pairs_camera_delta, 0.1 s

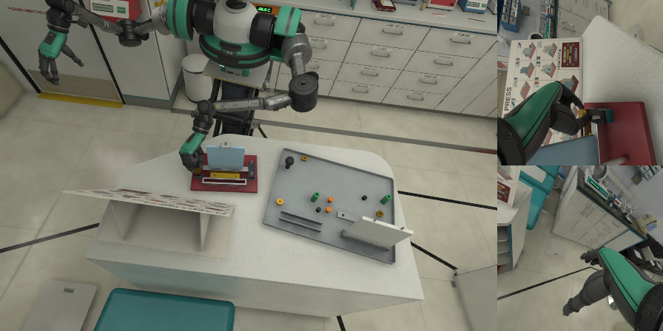R -658 -340 942, -8 54 84, -45 73 -52, 96, tips 15 -12 123, 21 106 124, 4 106 125, -13 107 122, -28 104 102. L -192 10 954, 23 87 44, 82 -42 39, 6, tips 17 -32 124, 16 -62 125, 6 -45 63, -11 -43 56, -22 -42 51. Base. Camera 868, 8 -55 -83

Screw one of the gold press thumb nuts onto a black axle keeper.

R: position x=+1 y=+1 z=-1 rotation rx=+0.1 ry=+0.0 rz=+0.0 thumb thumb_x=+0 thumb_y=+0 thumb_z=+0 | L: position x=+3 y=+4 z=-2 rotation rx=-0.2 ry=-0.2 rz=-0.3 grip=+1 thumb thumb_x=-1 thumb_y=+1 thumb_z=+0 index index_x=-1 index_y=-1 index_z=+0 middle middle_x=+0 middle_y=+0 middle_z=+0 ring ring_x=+0 ring_y=+0 ring_z=+0 little little_x=+0 little_y=+0 little_z=+0 | base forward=+0 left=+0 turn_left=+0.0
